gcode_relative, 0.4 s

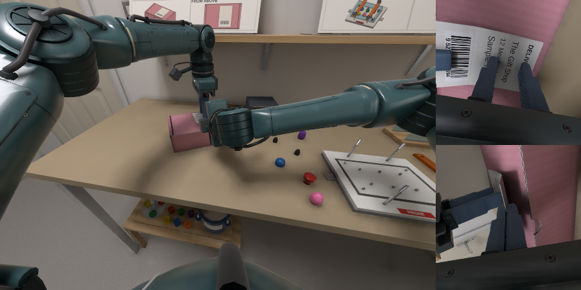R 519 61 86, 85 34 -42, -38 -17 -91, 0. L 589 88 84, 2 2 -100, 92 39 3, 27. Base. Camera 115 6 309, 78 5 -62, 7 -100 0

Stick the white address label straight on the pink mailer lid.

T1 G91 G1 X-5.7 Y-3.1 Z4.6 A0.0 B0.0 C0.0 S14.3
T2 G91 G1 X0.5 Y0.3 Z-9.9 A-0.3 B0.0 C0.0 S27.2
